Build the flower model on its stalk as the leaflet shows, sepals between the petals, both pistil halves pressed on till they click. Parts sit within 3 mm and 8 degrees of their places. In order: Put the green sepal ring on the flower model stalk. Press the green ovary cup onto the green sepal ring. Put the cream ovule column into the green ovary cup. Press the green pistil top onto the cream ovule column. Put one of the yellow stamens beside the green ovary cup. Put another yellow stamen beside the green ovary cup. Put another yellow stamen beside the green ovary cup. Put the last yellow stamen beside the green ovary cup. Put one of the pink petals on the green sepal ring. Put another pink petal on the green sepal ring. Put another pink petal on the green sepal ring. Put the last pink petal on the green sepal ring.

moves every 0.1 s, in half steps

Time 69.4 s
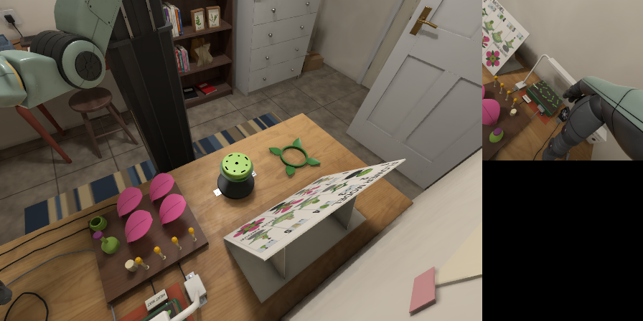C551 R407593272500600500573500432115t519487648i527625649m505626650r484626645e413565363

R500502500
hold
Ri501500500m501500500r500488501
Ri502500500m502500500r500451492
Ri503500500m502500500r502430465
Rm502500500r503439437
Rr504471444
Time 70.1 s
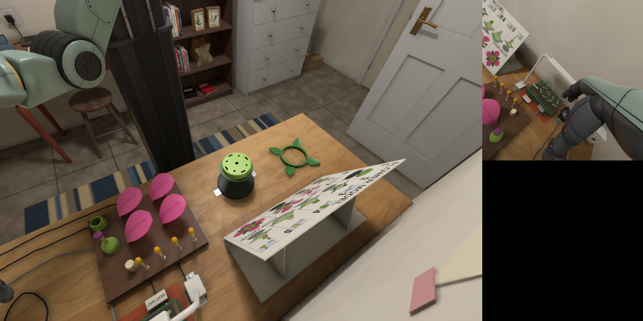C551 R407593272500600500573500432115t519487647i530625649m507626650r485555612e413565363

hold
Rr500500491
hold
R520486500500504500500
R549464497500510500500
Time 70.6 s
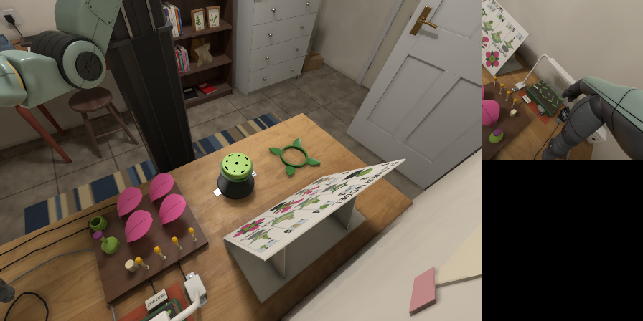C551 R409591271500600500572500431115t519487647i530625649m508626650r487549580e414566363

R568450495500514500500
R574446493500516500500
R576454494500516500500
R581468494500516500500
R561484494500512500500
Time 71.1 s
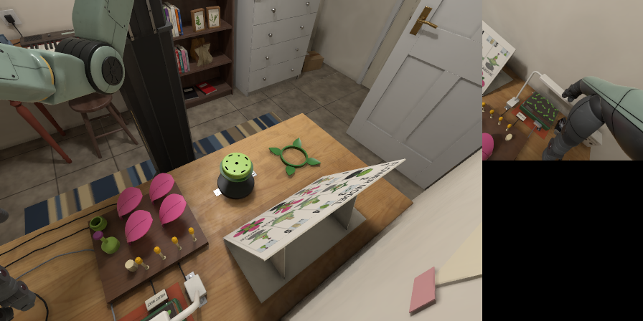C551 R429579270500600500561500421115t519487647i530625649m508626650r487549580e424568361

R527496496
hold
R498502501
R498502501
hold
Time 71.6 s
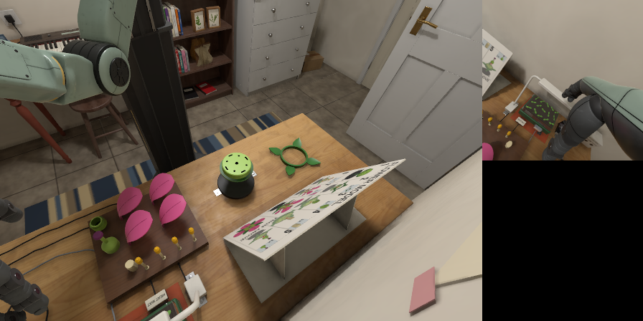C551 R432578270500600500559500420115t519487647i530625649m508626650r487549580e426568361

hold
hold
hold
R498504501
hold
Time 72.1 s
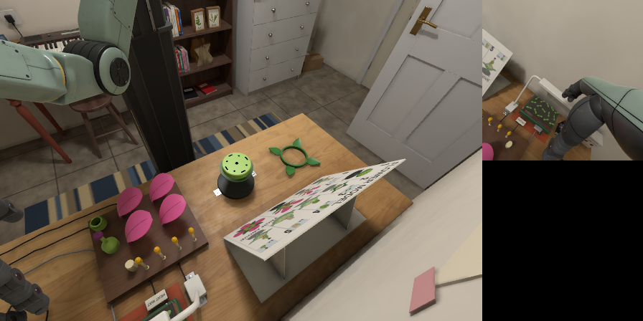C551 R432578270500600500560500420115t519487647i530625649m508626650r487549580e426568361

hold
hold
B498500503
B495500511
B489500522
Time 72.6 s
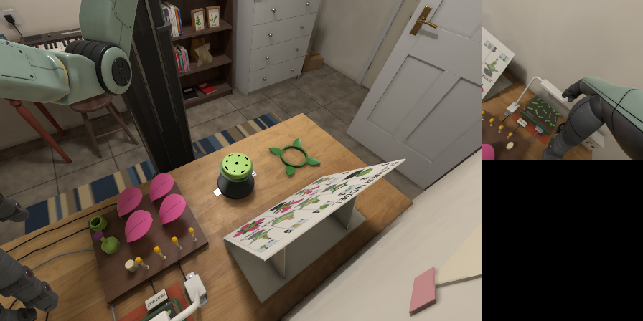C551 R435578271500600500561500421115t519487647i530625649m508626650r487549580e427568362

R503500503 B484500533
B479499542
B475499550
B472499555
R500502500 B471498559
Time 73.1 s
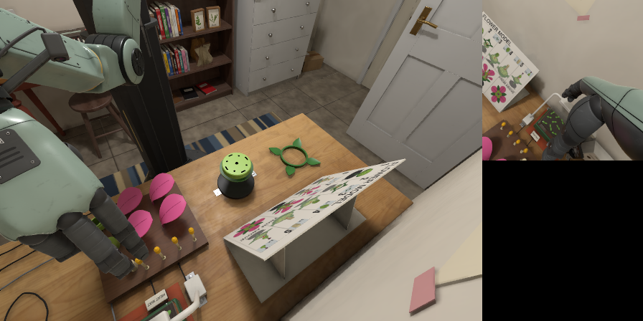C551 R454578281500600500573500432115t519487647i530625649m508626650r487549580e432568370

B469498562
B469498561
B470498559
B472498555
B475499549
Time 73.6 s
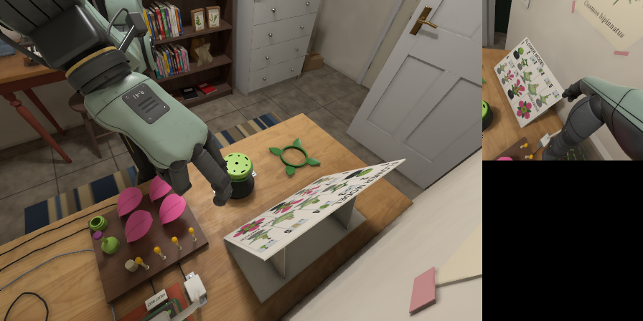C551 R481578304500600500588500452115t519487647i530625649m508626650r487549580e437568383

B479499542
B483499534
B487499524
R499502498 B493500513
R497502497
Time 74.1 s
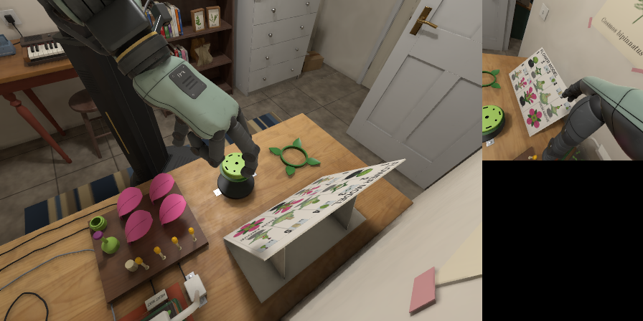C551 R489578314500600499592500460115t519487647i530625649m508626650r487549580e438568390

hold
hold
hold
hold
hold
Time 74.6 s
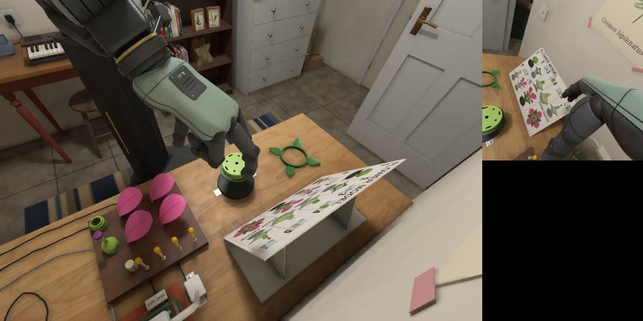C551 R489578313500600500592500460115t519487647i530625649m508626650r487549580e438568389

hold
hold
R525528526500508500500
R550552552500514500500
R561564562500516500500
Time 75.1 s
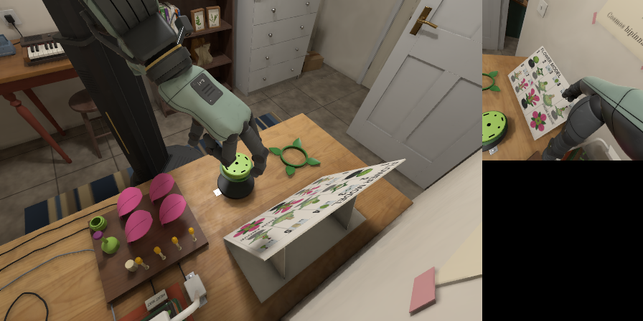C551 R496585320500600500589500454115t519487647i530625649m508626650r487549580e440574395

R561562562500518500500
R559562561500518500500
R558562559500518500500
R557562558500518500500
R558562559500516500500
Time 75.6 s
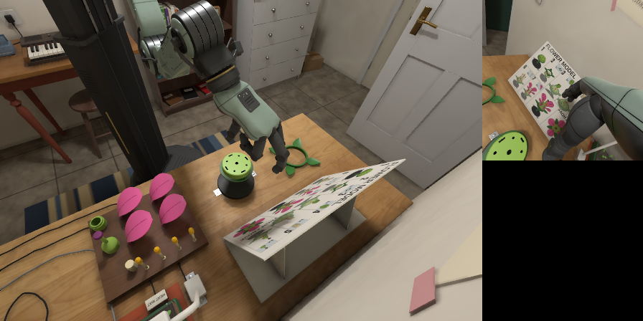C551 R512602337500600500579500439115t519487647i530625649m508626650r487549580e444585413

R559562561500516500500
R558562559500516500500
R558560559499518498500
R558560559499518498500
R558562559500516500500
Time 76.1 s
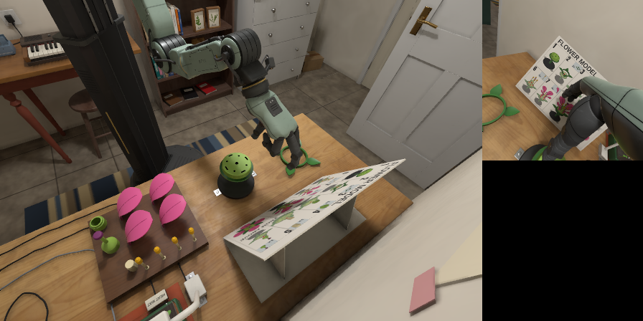C551 R526617352500600500569500428115t519487647i530625649m508626650r487549580e447591428

R558562559498516501500
R560562558499518498500
R560562558499518498500
R558562559500516500500
R558560559500516500500
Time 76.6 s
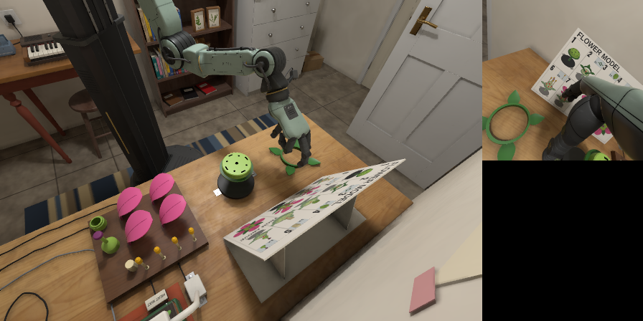C551 R542633368500600500556500417115t519487647i530625649m508626650r487549580e452592438

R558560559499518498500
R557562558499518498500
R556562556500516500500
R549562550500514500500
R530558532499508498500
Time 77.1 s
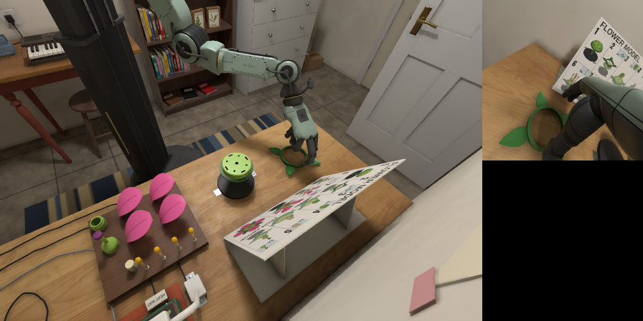C551 R558652385499600500542500409115t519487647i530625649m508626650r487549580e462589442

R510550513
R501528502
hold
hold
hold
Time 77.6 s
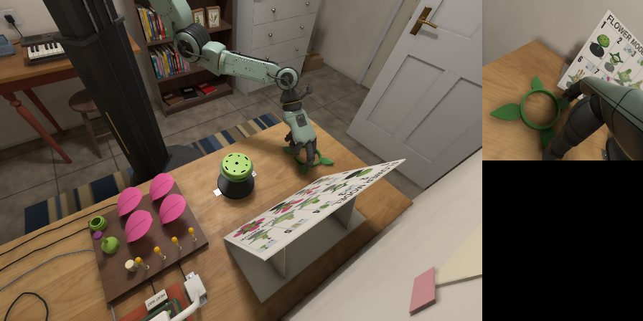C551 R559656385500600500541500409115t519487647i530625649m508626650r487549580e463588443

R500504500
hold
R516502501500502500500
R546500505
R567500507500502500500
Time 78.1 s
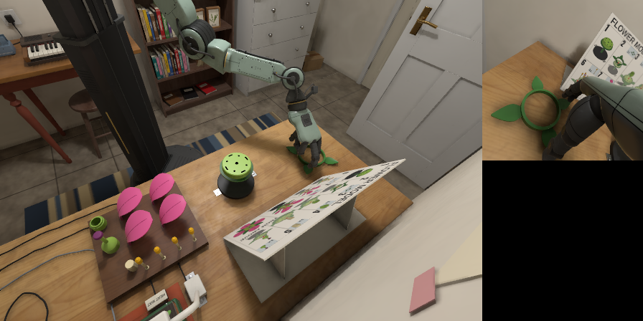C551 R565656386500600500541500409115t519487647i530625649m508626650r487549580e468585442

R567502507
R556502507500502500500
R533500505
hold
hold
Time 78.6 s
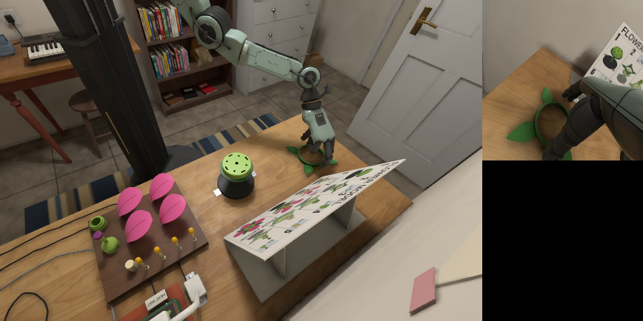C551 R575656387500600500539500408115t519487647i530625649m508626650r487549580e481575440

hold
R500506500
R500516500
R501526502
R503530501
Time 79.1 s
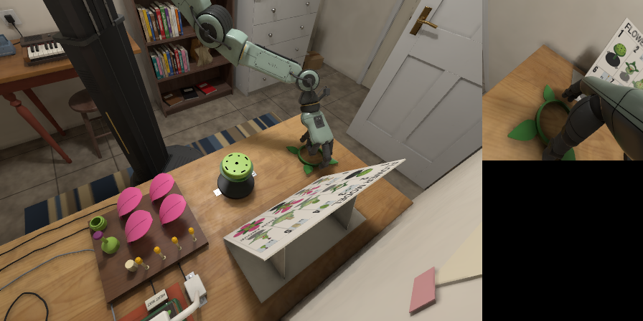C551 R575660387500600500540500408115t519487647i530625649m508626650r487549580e482574439

R500528500
R500516500
hold
hold
Rt500502501i500496501m500498500
Rt500505501i500493501m500495500
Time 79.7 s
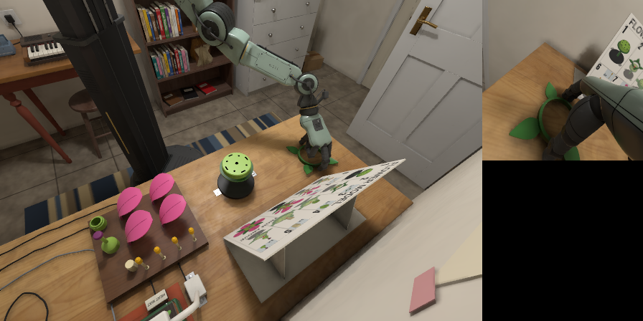C551 R575663387500600500540500408115t519487648i530624649m508625650r487549580e484572439

Rt500505501i500493501
Rt500505501i500496500m500495500
Ri500496500m500495500
Rm500495500
Ri500496500m500495500
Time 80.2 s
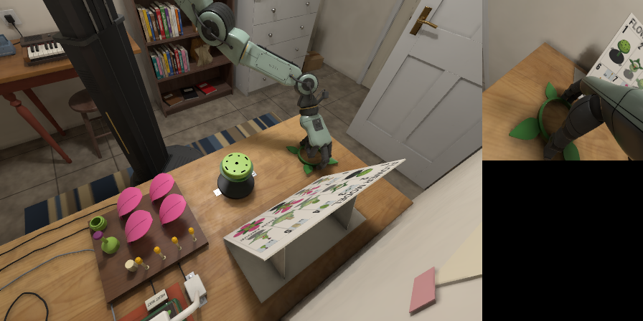C551 R575663387500600500539500408104t520493649i530615650m508617650r487549580e484572439

Rt500496500i500502500m500495500
Rm500495500
Rm500499500
Rt500506501i500496500m500499500r500500499
Rt500512503i500493501m500497500r500500496
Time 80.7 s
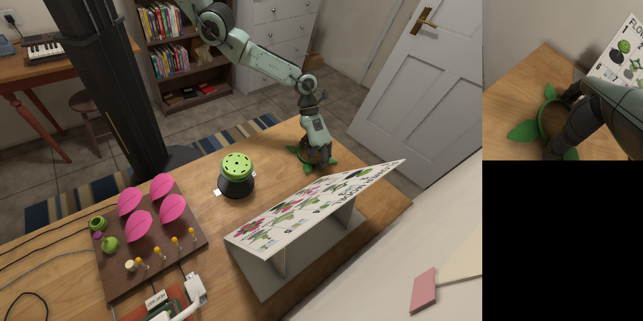C551 R575663387500600500539500408107t520489648i530617650m508613650r487549580e484572439

Rt500515503i500492501m500495500
Rm500494500r500500496
Rm500493500r500500497
Rr500500497
Rr500500497
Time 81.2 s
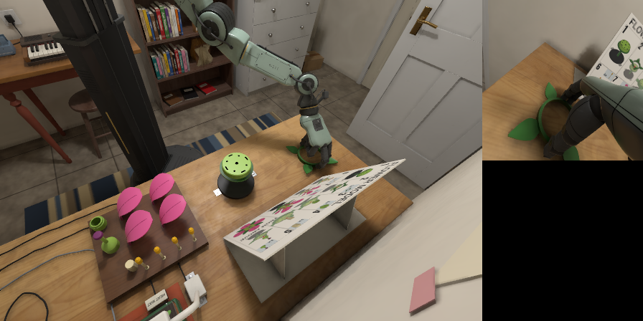C551 R575663387500600500540500408100t520494649i531613651m508613650r487549574e484572439

R502500499r500500497
R502484499r500501497
R500464500
R498452501r500501497
R495450498
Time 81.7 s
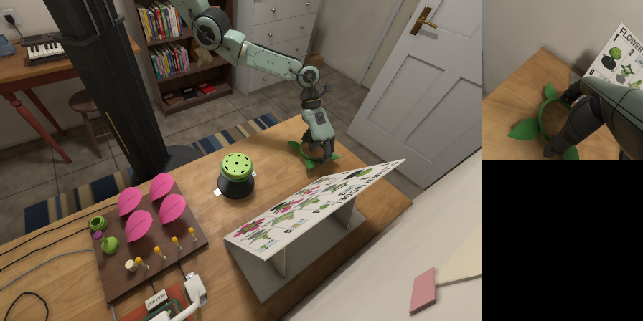C551 R575654387500600500540500408100t520494649i531613651m508613650r487550569e480576440

R475458489
R453468480501498502500r499502499
R439470473501496502500
R427466470500494500500
R416466466500494500500
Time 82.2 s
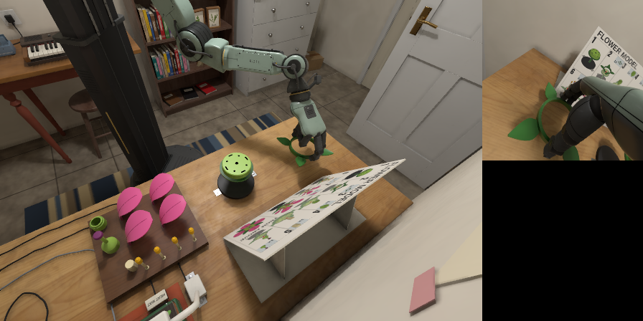C551 R559644381501600500543500410100t520494649i531613651m508613650r486552568e465587441

R415466464501494502500
R415466462501494502500
R415466462501494502500
R415466464501494502500
R415466464501494502500
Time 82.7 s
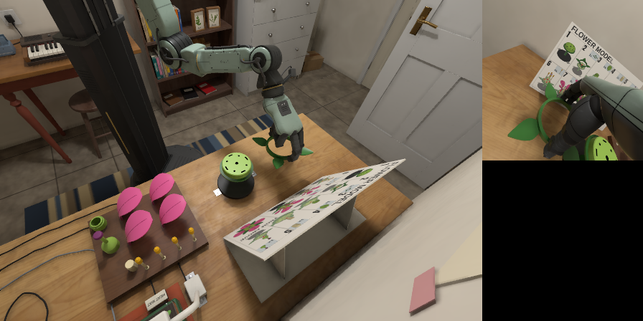C551 R536633371500600500548500412100t520494649i531613651m508613650r486552568e449594441

R415468462501496502500
R415470462500496500500
R415474462500494500500
R410484462501494502500
R410496462501496502500
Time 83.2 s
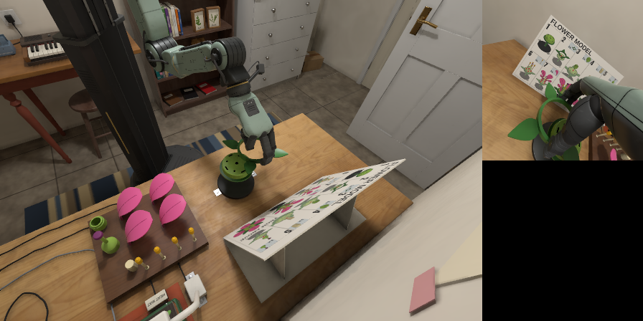C551 R515626362501600500552500415100t520494649i531613651m508613650r486552568e436598441

R417506463501496502500
R434520471499496503500
R464536484
R489540496
R500524500500500500500
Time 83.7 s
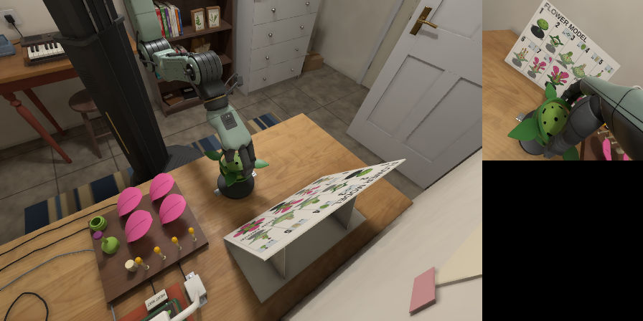C551 R501633355500600500555501416100t520494649i531613651m508613650r486552568e430599443

hold
hold
hold
R502502499
R505506496502502499500
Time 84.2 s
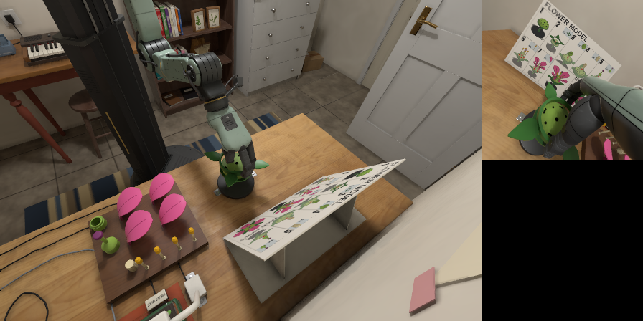C551 R501633355500600501554500416100t520494649i531613651m508613650r486552568e430599443

R503510497
R502512499
R500512500
R500512500
R498514501
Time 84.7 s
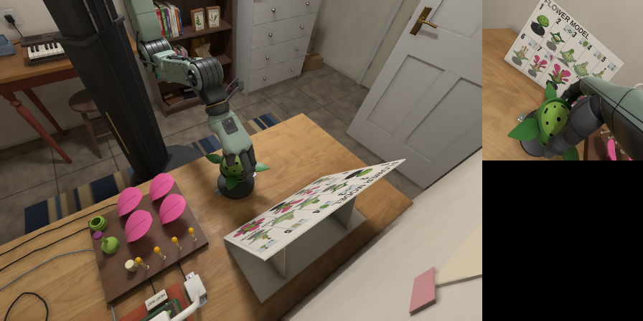C551 R501636355500600501554501416100t520494649i531613651m508613650r486552568e430599443

R500514500
R500512500
R500512500
R500514500
R500510500
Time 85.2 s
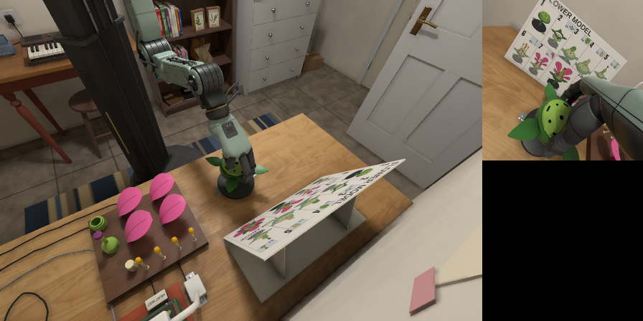C551 R501639355500600501554501416100t520494649i531613651m508613650r486552568e429600444

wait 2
Rt500507501i499496500m500495500
Rt500502500i500499500m500499500
Rt500499500i500501500m500501500
hold
Ri500501500m500501500
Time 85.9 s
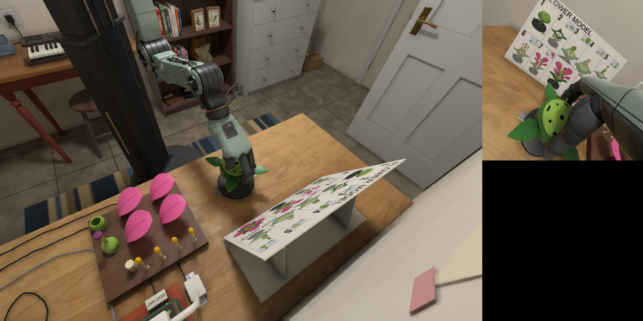C551 R501639355500600501554501416103t520492649i531614650m508614650r486552568e429600444

Rt501500500i500501500m500501500
Rt500498499i500504500m500504500
Rt500496499i500503501m500508500r500498504
Ri500503501m500509500r501497507
Rt500497499i500505499r501497508
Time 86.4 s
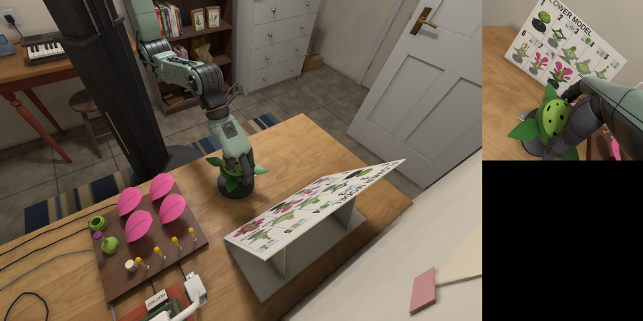C551 R501639355500600501554501416114t520488648i531619651m508623650r486549573e429600444

Ri500505499r500499507
Rr500500505
R500496500t499500500r500500503
R498474501
R489454494500502500500t499507501i500497500m500498500r500500501
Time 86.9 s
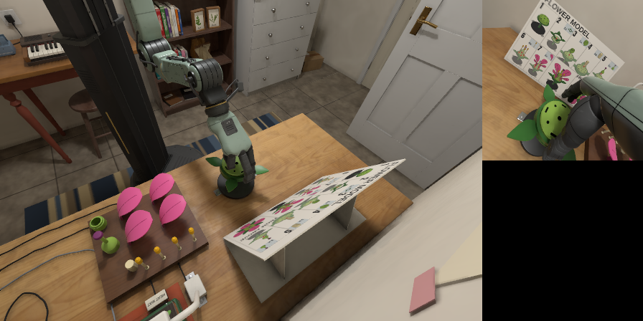C551 R501635355501600501554501416115t519488648i531624650m508624650r487548579e430599444

R456464481500506500500t500510501i500494500m500494500
R424484469500510500500t500512501i500491500m500491500
R408498463500510500500t500511500i500490500m500490500
R405502460501512502500t500511500i500490500m500489500
R405504460501512502500t500511500i500490500m500489500
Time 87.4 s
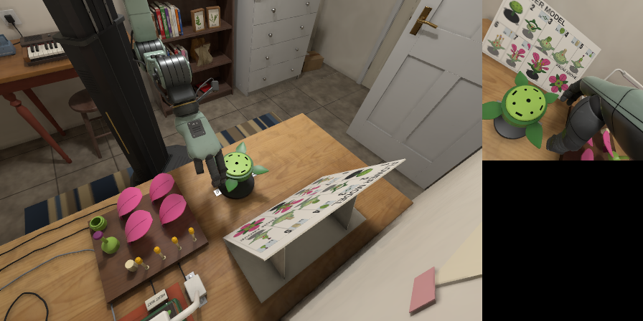C551 R482631346501600501546501411088t519504649i531610650m508612650r487549580e425600443

R407502461501512502500t500511500i500489500m500489500
R407502461498512501500t500511500i500489500m500489500
R407502461498512501500t500510500i500489500m500489500
R406502462499512503500t500508500i500495500m500489500
R407502459499512503500t500501500i500495500m500495500
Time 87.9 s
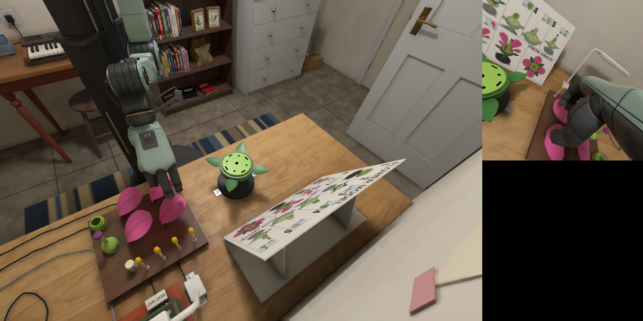C551 R453631334501600501535500406054t519520649i531595650m508593650r487549580e420600441

R407502461501512502500t500502500i500496500m500496500
R407502461501512502500i500498500m500499500
R407502461498512501500t500506499i500497499m500496499r500500497
R407502461498512501500t500501500i500499500m500499500r500499500
R405502460499512503500t500503500i500497500m500498500r500500499
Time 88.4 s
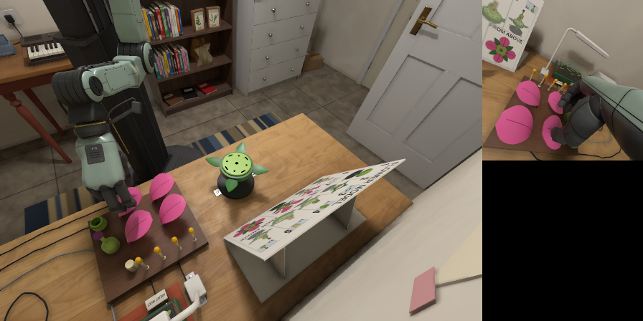C551 R430631324501600501526501403047t520523648i531590649m508590649r487548578e416598434

R405502460499512503500t500498500i500500501m500501500r500500502
R406502462499512503500
R413510463498512501500t500498500i500501500r500500501
R434540471498512501500
R458566484499510503500
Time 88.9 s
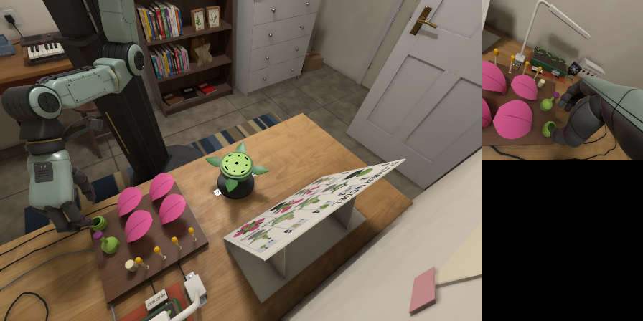C551 R407635314501600500515500401050t519522649i531590650m508591649r487548580e410595426

R481568493499506503500
R497554499
R503530501
hold
hold
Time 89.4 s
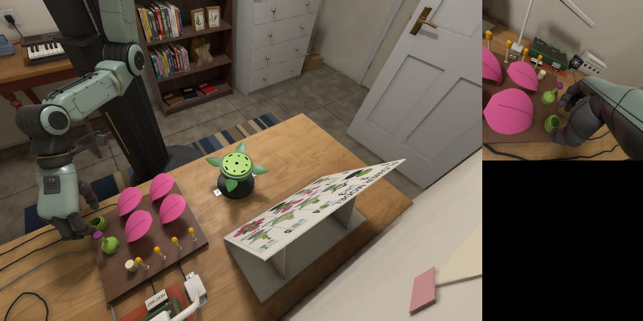C551 R404646313500600500512500401050t519521649i531590650m508591649r487548580e409596427

R499518503
R500532504
R500534504
R499530503
R498530501
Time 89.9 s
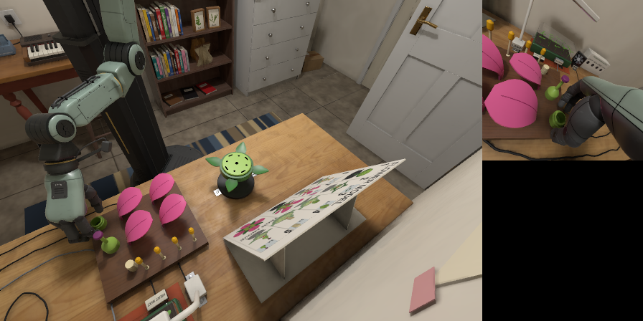C551 R404653313500600500512500401050t519521649i531590650m508591649r487548580e409596428

R500528500
R500516500
R500506500
hold
Rt500502500i500498500m500499500
Rt500505500i500495500m500496500
Rt500505500
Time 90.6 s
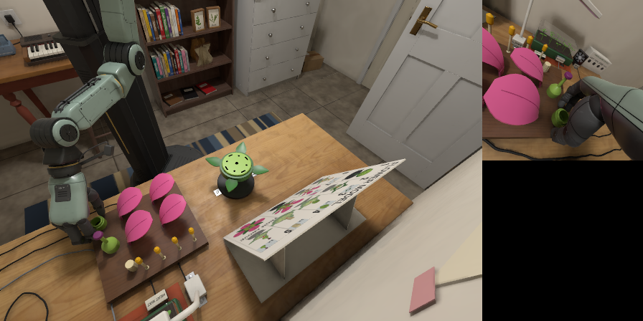C551 R404656313500600500512500401047t519523649i531588650m508589649r487548580e409596428

Rt500505500i500495500m500496500
Rt500504500i500495500m500496500
Rt500504500i500495500m500496500
Rt500504500i500495500m500496500
Rt500504500i500495500m500496500
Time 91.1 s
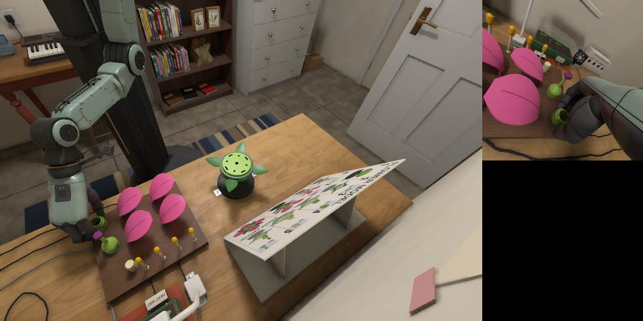C551 R404656313500600500512500401034t520529649i531581650m508583649r487548580e409596428

Rt500499500i500500499m500496501
Rm501496501
Rt500502500i500498500m500501500
Rt501517497i499491499m500496498r500500498
Rt502528492i498486497m499491495r500500496
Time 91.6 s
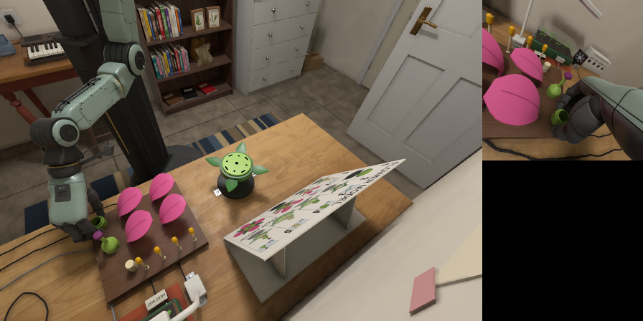C551 R404656313500600500512500401033t519528649i531581650m508581650r487548580e409596428

Rt502524493
Rt503525492i498486496m500489496r500500496
Ri498485496r500500497
Rt503526492m500489496r500500497
Ri498484495m500488496r500501497
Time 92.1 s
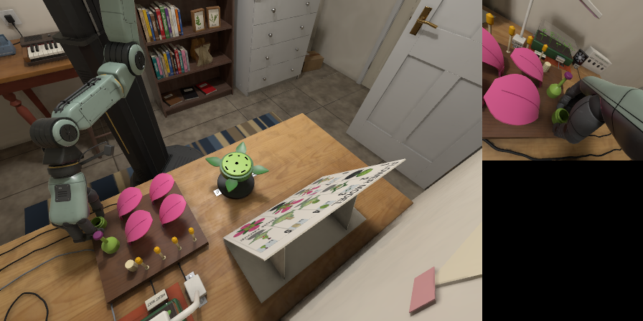C551 R404656313500600500512500401029t520532648i531580650m508580649r487548574e409596428

Rt503527491r500501497
R500500500t503528491i498483495m500487495r500501497
R500482500t503529491m499487495r500501497
R503462501t503529490r500501497
R509448505t503530490i497483495r500501498
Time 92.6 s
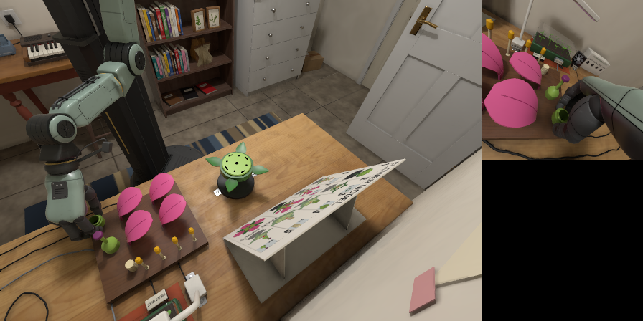C551 R404651313500600500512500401028t520532648i532579650m508580649r487550569e409596428

R519442509t503532489i497482494m500486494r500501498
R543440518500498500500t503534488i497481494m500485494r500501499
R564440526500496500500
R573440530502494499500
R576440531502494499500
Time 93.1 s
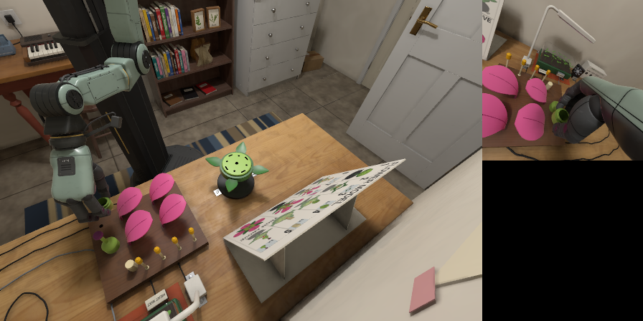C551 R417634319500600499515499401028t520532648i532579650m508579649r487551567e413598432

R576442531
R579448532502496499500
R584460534502494499500
R589472536502494499500
R594486538502494499500
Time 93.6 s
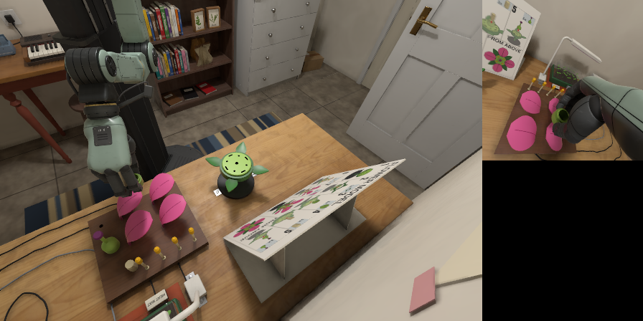C551 R436622327500600499518499402028t520532648i532579650m508579649r487551567e419599436

R594498538
R593502539502496499500
R593502539502494499500
R594502538499494498500
R594502538499496498500
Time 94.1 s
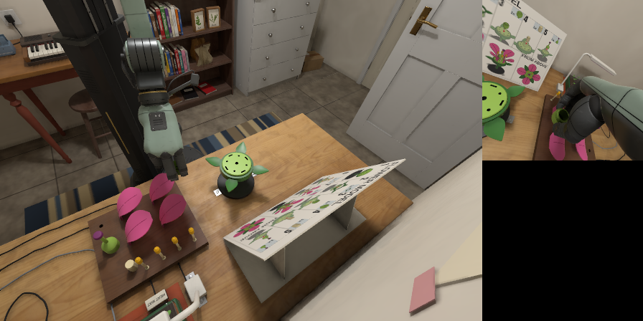C551 R465620339499600500523500403028t520532648i532579650m508579649r487551567e424600441

R593502539502496499500t504534487i497480493
R593502539502494499500
R594502538499494498500
R593502539499496498500
R587508537502496499500
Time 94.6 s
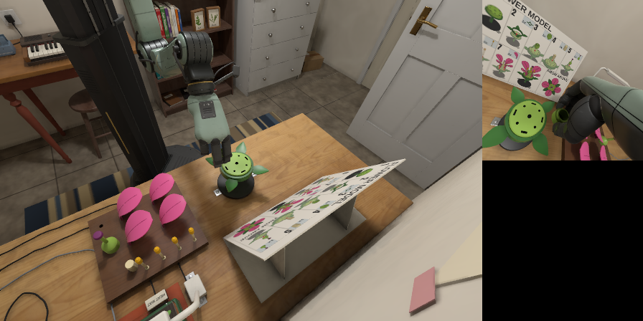C551 R490621350499600499527499404028t520533648i532579650m508580649r487551567e431599442

R579516532502496499500
R549530520
R517540508499498498500
R501530502
hold
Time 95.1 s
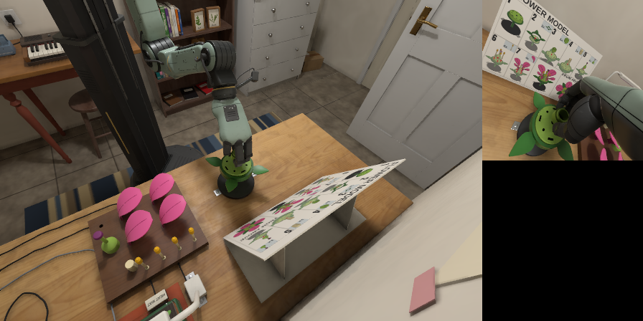C551 R501627355499600500529500404028t520533648i532579650m508580649r487551567e433599443

hold
hold
R500504500
R498506501501500497500
R496510500
